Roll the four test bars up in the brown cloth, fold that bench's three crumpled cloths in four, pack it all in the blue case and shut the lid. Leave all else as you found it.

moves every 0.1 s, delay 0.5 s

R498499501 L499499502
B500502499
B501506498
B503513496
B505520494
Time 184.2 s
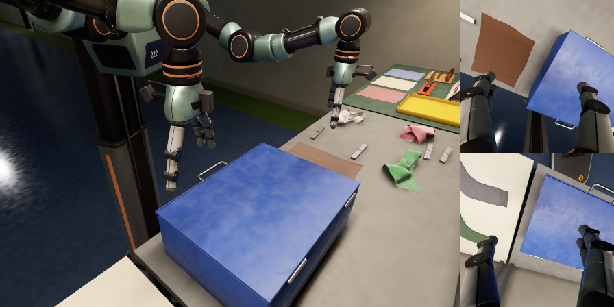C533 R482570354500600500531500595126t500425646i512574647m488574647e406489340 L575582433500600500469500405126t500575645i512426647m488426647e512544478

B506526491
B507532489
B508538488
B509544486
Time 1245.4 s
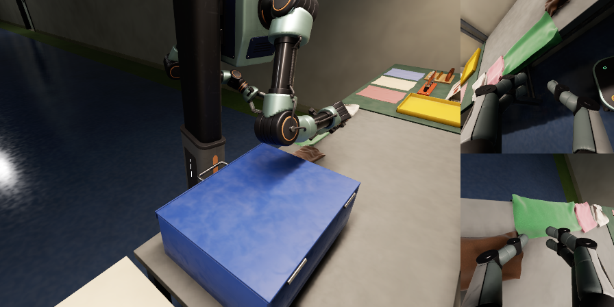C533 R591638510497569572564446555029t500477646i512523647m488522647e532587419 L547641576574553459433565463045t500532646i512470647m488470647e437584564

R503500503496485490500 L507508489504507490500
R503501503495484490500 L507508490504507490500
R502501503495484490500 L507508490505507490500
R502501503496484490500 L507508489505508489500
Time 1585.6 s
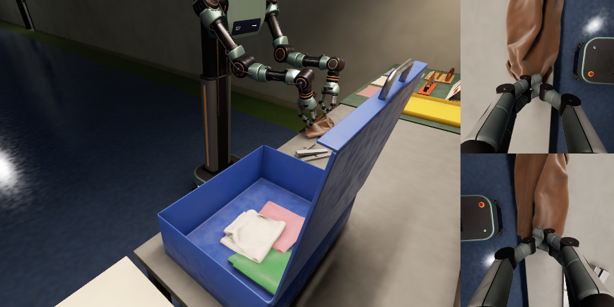C533 R595644547526595515574490434000t500500645i512500646m488507645e515586586 L626644582489596473426510567000t500500644i512500647m488501646e577587656

R511490489499500496500 L512491490497501499500
R511491489499500496500 L512491490496501498500
R511491489498500496500 L512491491496500498500
R510491489498500496500 L512491491496500498500t500499500i500502499m500500499
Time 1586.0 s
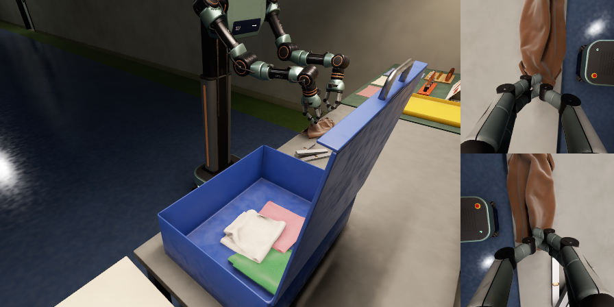C533 R599640543529595515574488434000t500500645i512500646m488507645e517583582 L631639579489595470426513566000t500500644i512500647m488501645e582584654

R511490489499500496500 L512490490496500499500t500501500i500500499m500498500
R511491489499499496500 L512491490496500499500t500504501i500499500m500497501
R511490490498499496500 L512490491496500498500i500498500m500497501
R510490490498500496500 L511490491496500497500t500503501i500499500
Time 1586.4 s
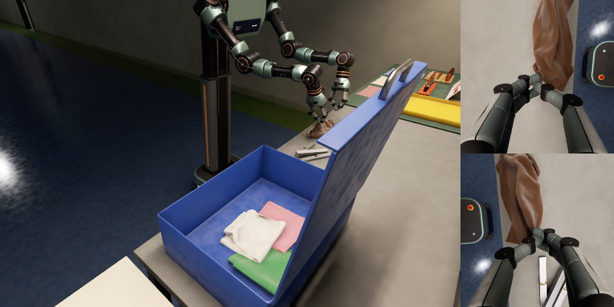C533 R604636538534593513573483434000t500500645i512500646m488507645e520579578 L637636574490593465427517566000t500502644i512497646m488499646e586580652

R510489490498500496500 L511490491496500497500
R510490490497500495500 L511489491496501497500t500503500
R510490490497500495500 L511490491496501497500m500497501
R510490489497500495500 L511489491496500497500m500496501
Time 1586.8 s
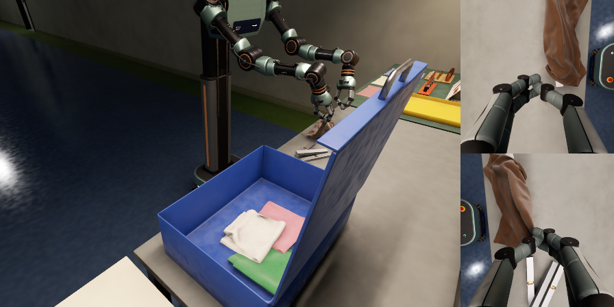C533 R609633533539591512573478435000t500500645i512500646m488507645e522575574 L642633569492591460427522565000t500502643i512497646m488499645e590575650

R510489489497500495500 L511490491496500497500t500504501
R507492492 L508492493496500497500i500498501
R503494496499500498500 L504494497m500495502
Lt500504501
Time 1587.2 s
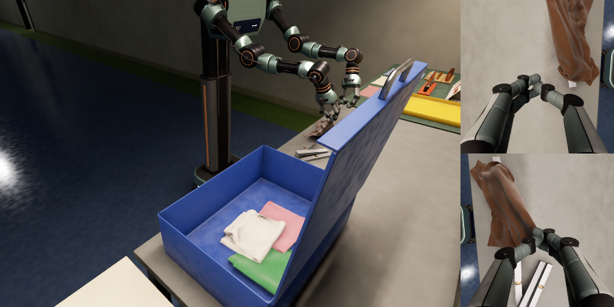C533 R614629528544589509571471436000t500500645i512500646m488507645e524571571 L648629565496589455429529564000t500502642i512497646m488499645e594570648

hold
Lt500504501m500494502
Lt500504501i500497501
L498499501t500505501
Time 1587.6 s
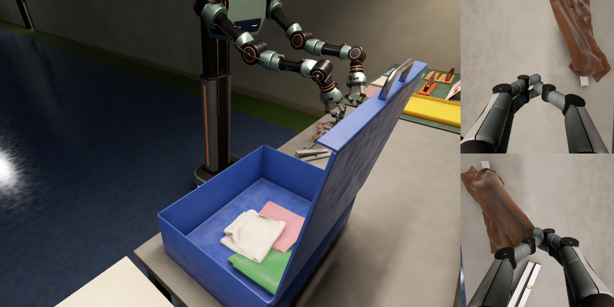C533 R618626524549587507570466437000t500500645i512500646m488507645e526567568 L652626562499587451430534563000t500503642i512497646m488499644e596567647

R498498502 L497499502
Lt500503501
Lt500496499i500503499m500503499
L498498501t500485494i500511495m500512495
Lt500506501i500499500m500498500
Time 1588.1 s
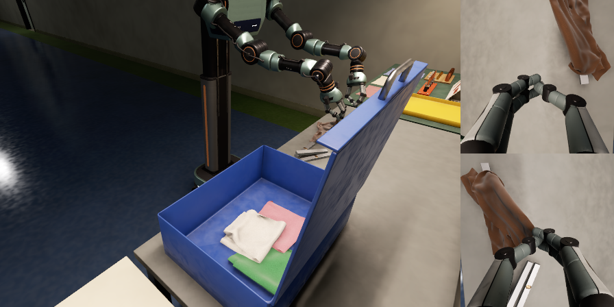C533 R618626524549587506570466437000t500500645i512500646m488507645e526567568 L652626562499587451430534563000t500504642i512497646m488498645e596567647

R498499501 L497500502t500504500i500502499m500500499
L490508507500500499500t500509501i500496500m500495501
L482517512501499498500t500513502i500487501m500487501
L478523515501499497500t500516503i500480502m500481502
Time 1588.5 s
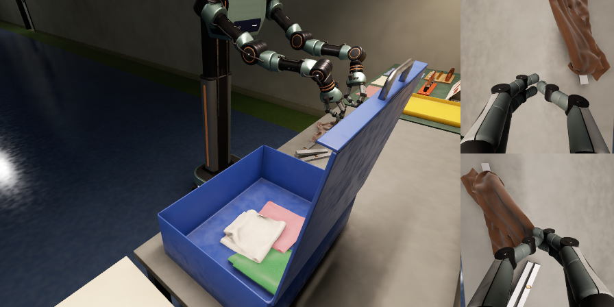C533 R618626525549587506570466437000t500500645i512500646m488507645e525567569 L651626562499587451430534563000t500506642i512496646m488495646e595568647

L478522515501499497500t500513502i500482501
L478523515501499497500i500489500
L479523514501499497500
L483522512i500499500
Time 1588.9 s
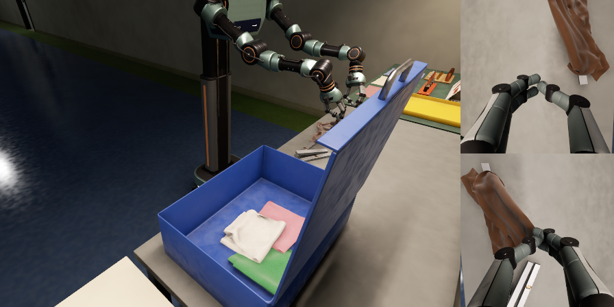C533 R618626524549587507570466437000t500500645i512500646m488507645e525567569 L649629563499587451430535563000t500510643i512496645m488494645e591574649

L487520509501500499500t500499500
L493516505500500499500m500500499
L497514502m500501499
L499513501
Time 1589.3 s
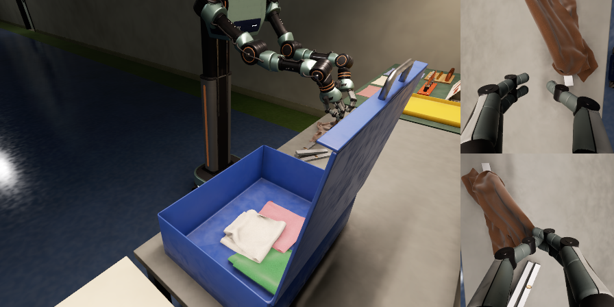C533 R618626525549587507570466437000t500500645i512500646m488507645e525567569 L640639569504588452431537562031t500525645i512477647m488477647e581585655

L499511501
L499506501
L499501501
hold
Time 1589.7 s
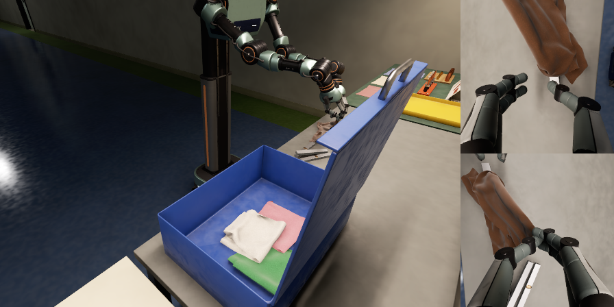C533 R618626525549587507570466437000t500500645i512500646m488507645e525567569 L636647572506588453431538562031t500525645i512477647m488476647e577588657

hold
hold
hold
L500499500
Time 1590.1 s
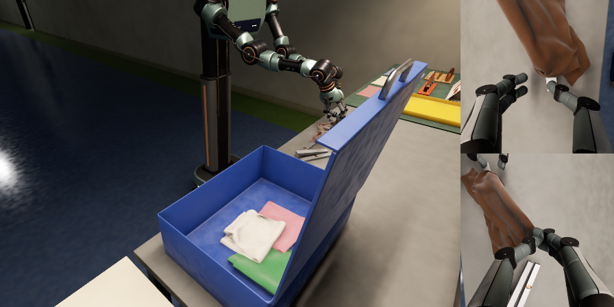C533 R618626524549587506570466437000t500500645i512500646m488507645e525567569 L636651572506588453431538562030t500524645i512477647m488477646e578588657

hold
hold
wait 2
L499500501
L499501501
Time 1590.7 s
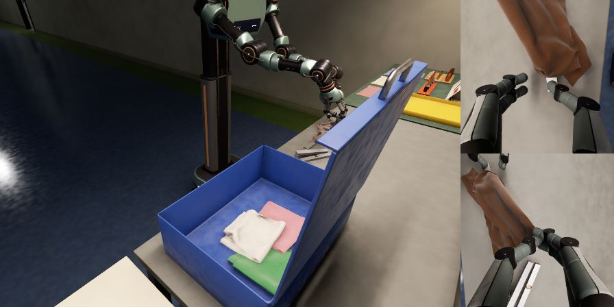C533 R618626524549587507570466437000t500500645i512500646m488507645e525567569 L636651572506588453431538562030t500524645i512477647m488477646e578587657

L499502501
L499503501t500500501
L500503502
R499499501 L502503504
L504503506t500503501
L505503507
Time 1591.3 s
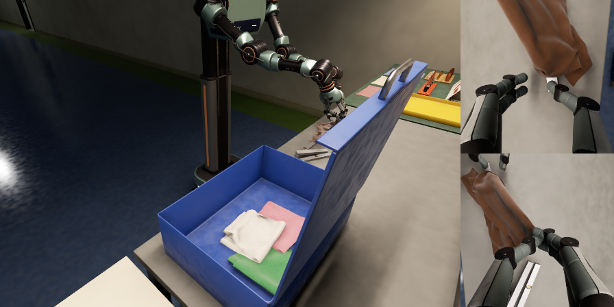C533 R618626525549587506570466437000t500500645i512500646m488507645e525567569 L636652572506588453431538562030t500524645i512477647m488477646e578587657

L505503508t500505502
L505502509t500506502
L505502509t500507502
L504502508
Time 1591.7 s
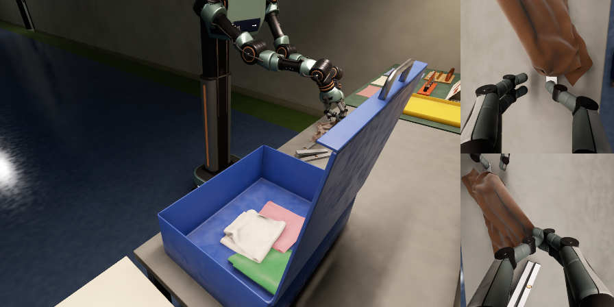C533 R618626525549587506570465437000t500500645i512500646m488507645e525567569 L636652572506588453431538562027t500521645i512477647m488477646e579587657

L504502508t500506501
L504502508t500505501
L504499508t500499500
L504498507
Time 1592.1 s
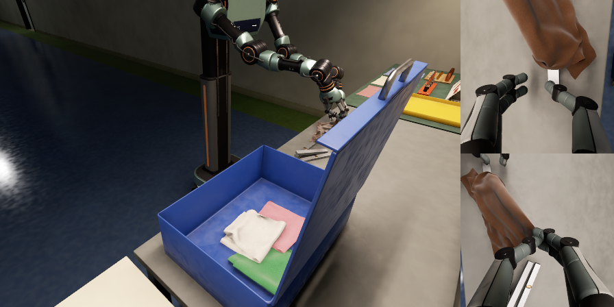C533 R618626525549587506570466437000t500500645i512500646m488507645e525567569 L639652575506588453431538562028t500522645i512477647m488477646e580588659

L504498507t500497499
L505498506
L504499507
L504499506
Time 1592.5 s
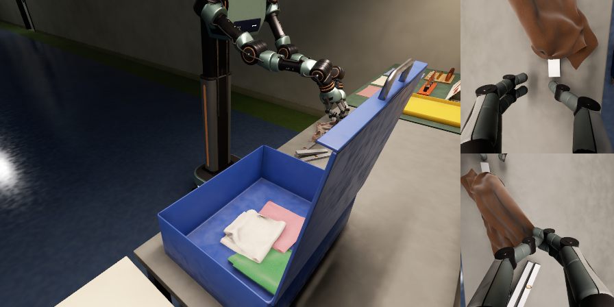C533 R618626524549587506570466437000t500500645i512500646m488507645e525567569 L641653578506588453431538562034t500528646i512477647m488477646e581588661

L502499504
hold
hold
hold
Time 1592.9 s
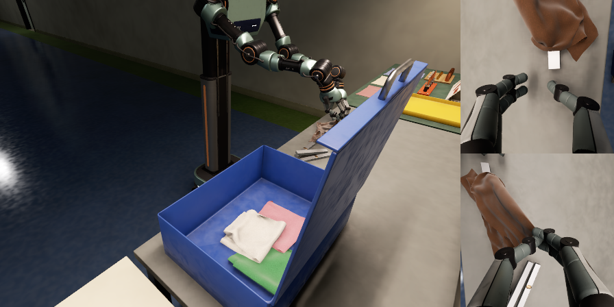C533 R618626525549587506570466437000t500500645i512500646m488507645e525567569 L643653580506588453431538562031t500525645i512477647m488477646e583588662

L494497498506497502500t500501500i500499500m500499500
L489496495511495505500
L486495492514494506500
L487496493514494506500
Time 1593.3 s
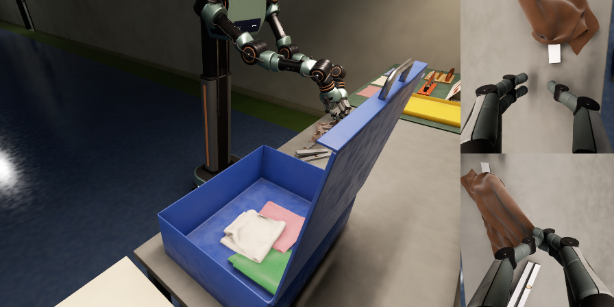C533 R618626525549587506570466437000t500500645i512500646m488507645e525567569 L645653582506588453431538562031t500524645i512477647m488477646e583588663

L487495493514495506500
L487496495513495505500
L487497495511496504500
L488500495507497503500
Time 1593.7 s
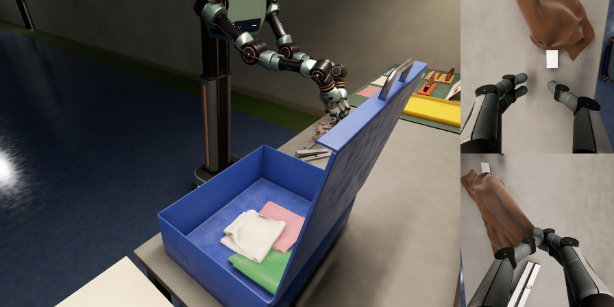C533 R618626525549587506570466437000t500500645i512500646m488507645e525567569 L641652580503593465426526562032t500525645i512476647m488476646e583585656

L489501495504498502500
L490503497
L492503498
L494504499
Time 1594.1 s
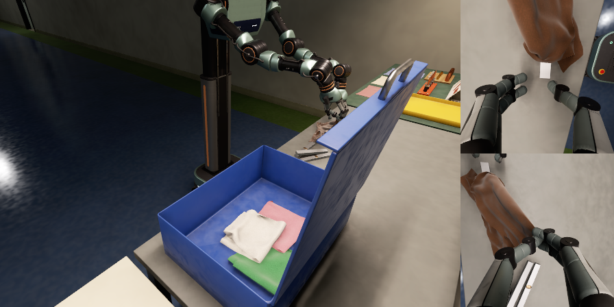C533 R618626524549587506570466437000t500500645i512500646m488507645e525568569 L636652577498598482420509559032t500525645i512476647m488476646e586575647

L496504500
L497504501
L498504501
L498503501
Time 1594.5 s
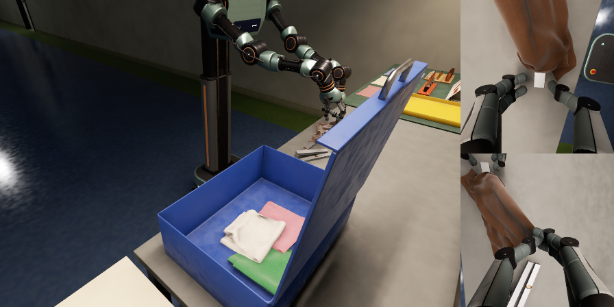C533 R618626524549587506570466437000t500500645i512500646m488507645e525568569 L633653575496599486419505558032t500525645i512476647m488476646e587571643

L498501502
hold
hold
hold
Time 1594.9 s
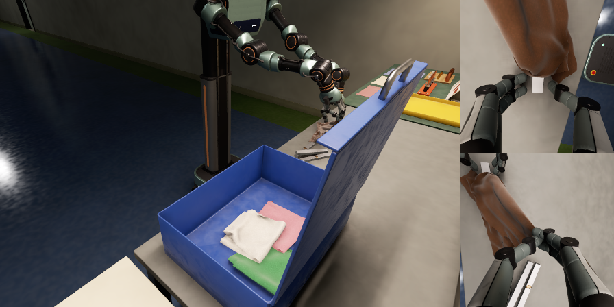C533 R618626525549587507570466437000t500500645i512500646m488507645e525568569 L632656574496599486419505558032t500525645i512476647m488476646e588568642

hold
Lt500496500i500505500m500504500
hold
Lt500496500i500505500m500504500
Lt500496500i500505500m500504500
